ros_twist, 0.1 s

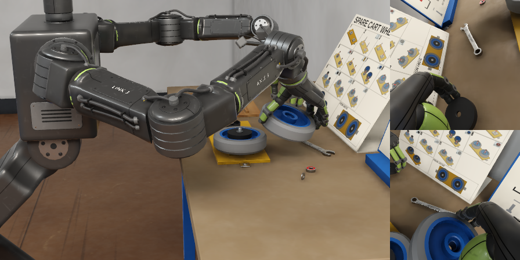R 524 -150 99, -23 37 -90, 93 36 -9, 96, tips 16 -25 117, 22 109 123, 4 108 126, -13 103 122, -28 105 101. L 591 193 36, 0 0 -100, -50 87 0, 51, tips 15 -14 125, 24 -80 125, 6 -80 125, -10 -43 56, -22 -42 51. Base. Camera 200 -1458 508, 8 95 -31, 100 -9 -2

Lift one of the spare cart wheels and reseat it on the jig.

right_twist: {linear: {x: -0.062, y: 0.171, z: -0.002}, angular: {x: -0.30, y: -0.41, z: 0.34}}
right_gripper: {position: 0.096}
right_thumb: {thumb_x: 0.000, thumb_y: 0.000, thumb_z: 0.000}
right_index: {index_x: 0.000, index_y: 0.000, index_z: 0.000}
right_middle: {middle_x: 0.000, middle_y: 0.000, middle_z: 0.000}
right_ring: {ring_x: 0.000, ring_y: 0.000, ring_z: 0.000}
right_little: {little_x: 0.000, little_y: 0.000, little_z: 0.000}
left_twist: {linear: {x: 0.000, y: 0.000, z: 0.000}, angular: {x: 0.00, y: 0.00, z: 0.00}}
left_gripper: {position: 0.037}
left_thumb: {thumb_x: 0.000, thumb_y: 0.000, thumb_z: 0.000}
left_index: {index_x: 0.000, index_y: 0.000, index_z: 0.000}
left_middle: {middle_x: 0.000, middle_y: 0.000, middle_z: 0.000}
left_ring: {ring_x: 0.000, ring_y: 0.000, ring_z: 0.000}
left_little: {little_x: 0.000, little_y: 0.000, little_z: 0.000}
cmd_vel: {linear: {x: 0.000, y: 0.000}, angular: {z: 0.00}}
